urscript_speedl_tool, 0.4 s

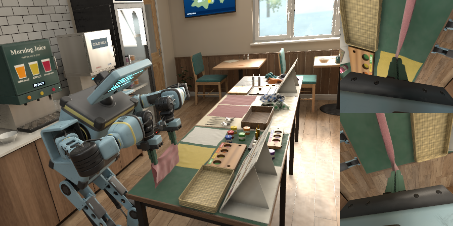R -140 593 1061, 12 99 -6, 88 -13 -45, 2. L -49 594 1242, 12 99 -5, -88 14 46, 2. Base. Camera 769, -4 33 94, 99 12 0

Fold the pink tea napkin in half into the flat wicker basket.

speedl(in_tool([0.005, 0.108, -0.006, -0.18, -0.01, 0.00]), a=5) # right
rq_move(254) # right
speedl(in_tool([-0.006, -0.109, -0.007, 0.15, 0.00, 0.00]), a=5) # left
rq_move(255) # left
set_base([0.000, 0.000, 0.000])
